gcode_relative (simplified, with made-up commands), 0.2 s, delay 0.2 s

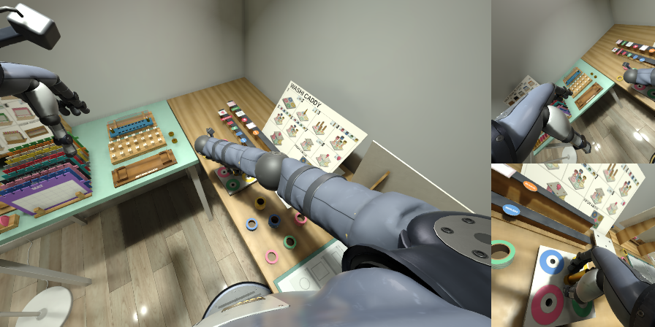R 599 -156 41, 0 0 -100, -20 -98 0, 31, tips 15 24 124, 24 69 126, 6 70 125, -10 39 64, -22 39 59. L 474 173 496, 0 0 -100, -100 0 0, 96, tips 15 12 123, 21 -106 124, 4 -106 125, -13 -107 122, -28 -104 102. Base. Head -20 52. Camera 121 -26 728, 58 -21 -79, -34 -94 0

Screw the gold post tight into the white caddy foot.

T1 G91 G1 X0.3 Y0.0 Z0.4 A-0.1 B-0.1 C14.2 S30.6
